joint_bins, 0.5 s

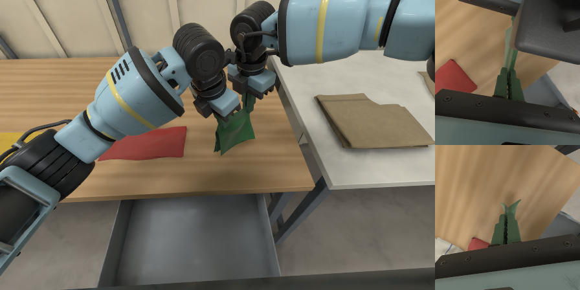R joints 133 13 -118 70 -70 76 102, 609 -110 967, 7 -8 -99, -78 -63 0, 3. L joints 94 6 -58 84 60 -98 14, 553 -37 968, 18 -23 -95, -78 -63 0, 4. Torso joints 421. Base. Head -3 50. Camera 183 -4 1323, 64 -3 -77, -5 -100 0

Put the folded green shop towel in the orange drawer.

133 130 123 138 133 128 187 0 133 133 127 114 150 136 64 0 128 128 128 128 128 128
